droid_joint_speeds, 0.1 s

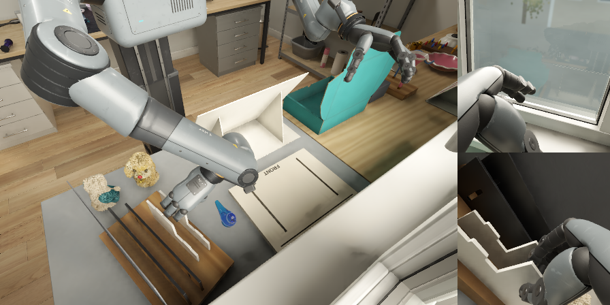R joints 73 33 -108 71 -104 100 -46, 437 -223 105, -39 -22 -89, 13 -97 18, 17, tips 17 30 124, 25 64 125, 6 64 125, -14 64 121. L joints 4 77 -26 120 1 -25 124, 603 257 381, 50 -59 -63, -86 -44 -27, 96, tips 17 13 122, 29 -106 123, 6 -107 125, -18 -107 121. Torso joints 798. Base. Camera 755 -336 665, -51 45 -73, 66 75 0

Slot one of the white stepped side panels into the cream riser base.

[-0.03, -0.05, 0.00, -0.09, -0.01, -0.02, -0.03, 0.81, 0.000, 0.000, 0.000, 0.000, 0.000, 0.000, 0.000, 0.000, 0.000, 0.000, 0.000, 0.000, 0.01, 0.00, -0.01, -0.01, 0.01, 0.00, 0.00, 0.00, 0.000, 0.000, 0.000, 0.000, 0.000, 0.000, 0.000, 0.000, 0.000, 0.000, 0.000, 0.000, 0.000, 0.000, 0.000, 0.00]
